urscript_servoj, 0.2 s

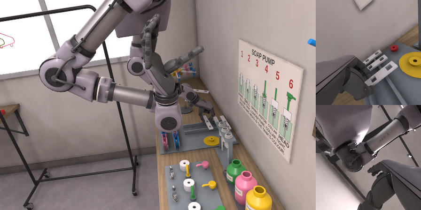R joints -60 -4 128 7 109 -10, 70 -301 657, 60 -28 75, -75 12 65, 96, tips 15 -12 123, 26 105 124, 5 106 125, -16 106 122, -40 102 103. L joints -21 4 76 10 -18 -8, 277 296 58, 0 0 -100, -100 4 0, 17, tips 15 -30 124, 22 -63 125, 5 -62 125, -12 -42 57, -28 -39 51. Torso joints 769. Base. Camera -4 -820 747, 1 90 -44, 99 -8 -14
servoj([-1.0461, -0.0645, 2.2405, 0.1267, 1.9075, -0.1788]) # right
rq_move(0) # right
set_thumb([0.015, -0.012, 0.123]) # right
set_index([0.026, 0.105, 0.124]) # right
set_middle([0.005, 0.106, 0.125]) # right
set_ring([-0.016, 0.106, 0.122]) # right
set_little([-0.040, 0.102, 0.103]) # right
servoj([-0.3739, 0.0656, 1.3327, 0.1759, -0.3183, -0.1406]) # left
rq_move(210) # left
set_thumb([0.015, -0.030, 0.124]) # left
set_index([0.022, -0.063, 0.125]) # left
set_middle([0.005, -0.062, 0.125]) # left
set_ring([-0.012, -0.042, 0.057]) # left
set_little([-0.028, -0.039, 0.051]) # left
set_torso([0.769])
set_base([0.000, 0.000, 0.0000])

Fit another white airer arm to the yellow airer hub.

servoj([-0.4425, 0.0756, 1.4693, -0.0458, -0.3881, 0.1778]) # left
rq_move(250) # left
set_thumb([0.017, -0.048, 0.118]) # left
set_index([0.021, -0.053, 0.123]) # left
set_middle([0.005, -0.054, 0.122]) # left
set_ring([-0.012, -0.043, 0.056]) # left
set_little([-0.027, -0.040, 0.051]) # left
